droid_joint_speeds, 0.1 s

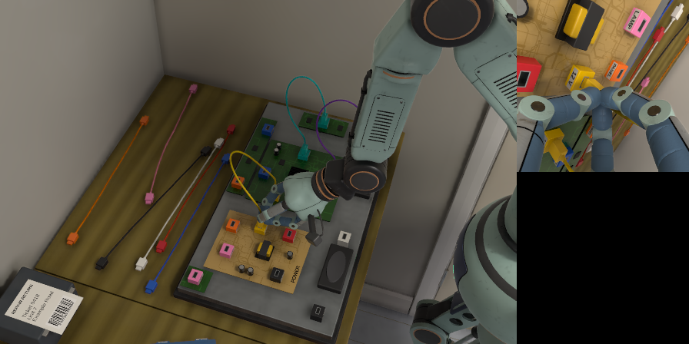R joints -9 31 139 0 -39 10, 468 81 906, 67 12 -73, 74 -6 67, 0, tips 0 -10 146, 5 2 147, -8 4 147. Torso joints 306. Base. Camera 246 785 1907, 21 -61 -76, -95 -33 0

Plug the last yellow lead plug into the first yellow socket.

[0.02, 0.08, 0.00, -0.02, -0.08, 0.01, 1.00, 0.000, 0.000, 0.000, 0.000, 0.000, 0.000, 0.000, 0.000, 0.000, 0.000, 0.000, 0.000, 0.00]
